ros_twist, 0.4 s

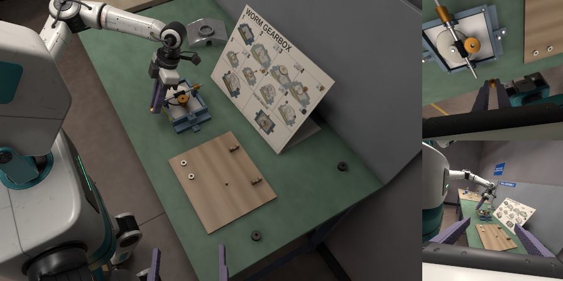R 280 -266 233, 47 87 -12, 88 -45 14, 128. L 398 240 98, -40 -5 -92, -11 -99 10, 19. Base. Camera 250 -445 936, 25 48 -84, 88 -48 -2

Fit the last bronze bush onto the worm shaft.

right_twist: {linear: {x: 0.000, y: 0.000, z: 0.000}, angular: {x: 0.00, y: 0.00, z: 0.00}}
right_gripper: {position: 0.128}
left_twist: {linear: {x: -0.009, y: 0.100, z: -0.055}, angular: {x: 0.22, y: 0.34, z: 0.23}}
left_gripper: {position: 0.001}
cmd_vel: {linear: {x: 0.000, y: 0.000}, angular: {z: 0.000}}
